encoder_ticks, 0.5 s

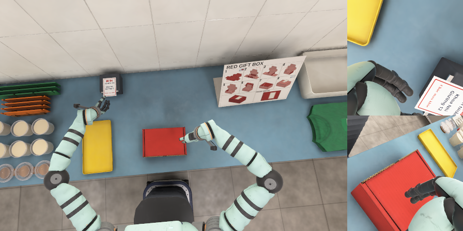R joints 119 71 -100 101 -69 72 103, 503 -164 970, 7 -19 -98, -14 97 -19, 81, tips 13 -10 103, 18 89 104, 3 90 105. L joints 104 64 -102 67 -76 45 -8, 745 297 924, 90 -29 -32, 34 2 94, 26, tips 13 -20 104, 18 -59 105, 3 -59 105. Torso joints 167. Base. Camera 405 -71 1990, 21 0 -98, -4 -100 0
3405,2858,914,3199,1267,2871,3221,81,13,-10,103,18,89,104,3,90,105,3232,2773,886,2812,1185,2566,1956,26,13,-20,104,18,-59,105,3,-59,105,167,0,0,2048

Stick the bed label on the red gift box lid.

3405,2859,914,3200,1267,2871,3222,80,13,-10,104,18,89,104,3,90,105,3154,2663,935,2629,1237,2580,1836,26,13,-19,104,18,-59,105,3,-58,105,167,0,0,2048
